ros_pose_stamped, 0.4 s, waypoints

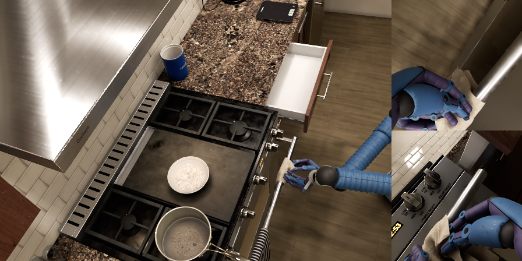R 912 -195 740, 96 -17 20, -17 -98 0, 0, tips 14 33 144, 23 46 143, 6 47 143, -10 42 138. L 961 -157 780, 48 -83 -29, 21 -21 95, 0, tips 14 -41 143, 24 -45 142, 6 -48 142, -10 -42 138. Camera 1418 565 2310, -9 -61 -79, -92 36 -17
right_pose: {position: {x: 0.9119, y: -0.1947, z: 0.7401}, orientation: {x: 0.630, y: -0.056, z: 0.772, w: 0.067}}
right_gripper: {position: 0.0000}
right_thumb: {thumb_x: 0.0141, thumb_y: 0.0329, thumb_z: 0.1437}
right_index: {index_x: 0.0231, index_y: 0.0464, index_z: 0.1431}
right_middle: {middle_x: 0.0061, middle_y: 0.0474, middle_z: 0.1429}
right_ring: {ring_x: -0.0102, ring_y: 0.0416, ring_z: 0.1378}
left_pose: {position: {x: 0.9611, y: -0.1570, z: 0.7795}, orientation: {x: 0.765, y: 0.241, z: 0.133, w: 0.582}}
left_gripper: {position: 0.0000}
left_thumb: {thumb_x: 0.0137, thumb_y: -0.0408, thumb_z: 0.1427}
left_index: {index_x: 0.0237, index_y: -0.0450, index_z: 0.1424}
left_middle: {middle_x: 0.0057, middle_y: -0.0479, middle_z: 0.1423}
left_ring: {ring_x: -0.0103, ring_y: -0.0419, ring_z: 0.1376}

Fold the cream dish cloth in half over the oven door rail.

right_pose: {position: {x: 0.9162, y: -0.1990, z: 0.7419}, orientation: {x: 0.629, y: -0.069, z: 0.770, w: 0.084}}
right_thumb: {thumb_x: 0.0151, thumb_y: 0.0409, thumb_z: 0.1428}
right_index: {index_x: 0.0215, index_y: 0.0395, index_z: 0.1401}
right_middle: {middle_x: 0.0058, middle_y: 0.0433, middle_z: 0.1408}
left_pose: {position: {x: 0.9613, y: -0.1567, z: 0.7794}, orientation: {x: 0.765, y: 0.241, z: 0.133, w: 0.582}}
left_thumb: {thumb_x: 0.0160, thumb_y: -0.0575, thumb_z: 0.1398}
left_index: {index_x: 0.0209, index_y: -0.0361, index_z: 0.1383}
left_middle: {middle_x: 0.0062, middle_y: -0.0423, middle_z: 0.1401}
left_ring: {ring_x: -0.0103, ring_y: -0.0418, ring_z: 0.1376}
